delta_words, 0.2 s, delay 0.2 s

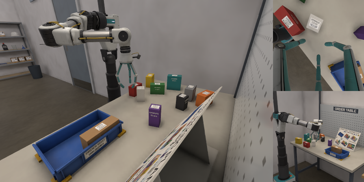R -63 294 756, 2 100 1, -14 1 -99, 72, tips 0 -60 199, 29 17 200, -29 17 199. Base. Camera 432, -2 41 91, 100 4 0

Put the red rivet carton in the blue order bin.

R right 30 down 1 away 82 ccw 32 close 1t500500500i501501500m500500500
